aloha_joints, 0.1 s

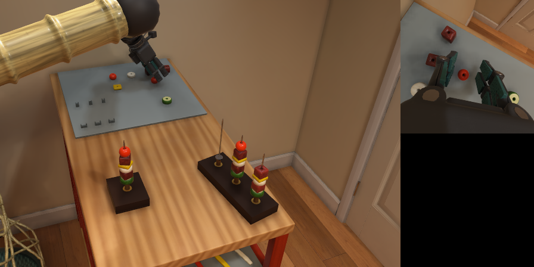R joints 104 -3 62 87 72 59 91, 790 277 55, 51 7 -86, 15 -99 0, 52. Torso joints 632. Base. Camera 305 -1060 803, 37 72 -59, 90 -42 5
[1.809, -0.052, 1.074, 1.512, 1.255, 1.022, 1.589, 0.46, 0.632, 0.000, 0.000, 0.000]

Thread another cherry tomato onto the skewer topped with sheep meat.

[1.794, -0.059, 1.063, 1.504, 1.241, 1.017, 1.606, 0.46, 0.632, 0.000, 0.000, 0.000]
